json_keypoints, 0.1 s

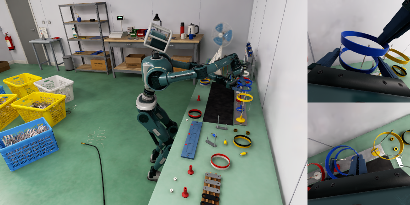R 686 -159 261, 44 -23 -87, -43 -90 2, 3. L 709 -111 201, 76 -64 -10, -65 -76 1, 110. Base. Camera 159 -1604 887, -10 88 -47, 100 8 -6
{"right": {"points": [633.3, -131.1, 365.3, 691.3, -148.6, 261.1, 681.4, -169.6, 261.6]}, "left": {"points": [617.4, -33.5, 212.1, 666.6, -160.3, 201.1, 750.5, -61.1, 200.1]}, "base": [0.0, 0.0, 0.000]}

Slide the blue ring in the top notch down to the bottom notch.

{"right": {"points": [633.1, -130.9, 365.2, 690.4, -149.9, 261.1, 681.8, -167.9, 261.5]}, "left": {"points": [622.8, -38.0, 212.1, 672.3, -164.7, 201.1, 756.0, -65.2, 200.1]}, "base": [0.0, -0.2, 0.000]}
